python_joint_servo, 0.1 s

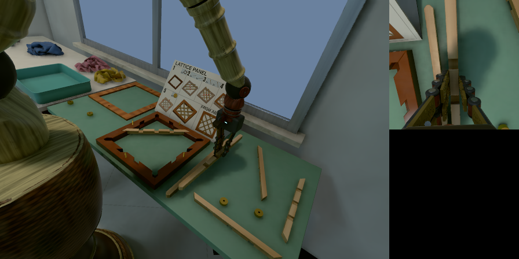R joints 38 34 29 80 0 36 -29, 531 -384 59, 1 0 -100, -15 -99 0, 18. Torso joints 246. Base. Camera -67 -546 567, 73 37 -57, 52 -85 12
arm.servo_j([0.657, 0.592, 0.511, 1.398, 0.007, 0.627, -0.511])
arm.gripper.move(0.018)
torso.move(0.246)
base.move(0.000, 0.000, 0.000)

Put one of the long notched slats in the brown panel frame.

arm.servo_j([0.634, 0.569, 0.492, 1.397, 0.004, 0.671, -0.295])
arm.gripper.move(0.009)
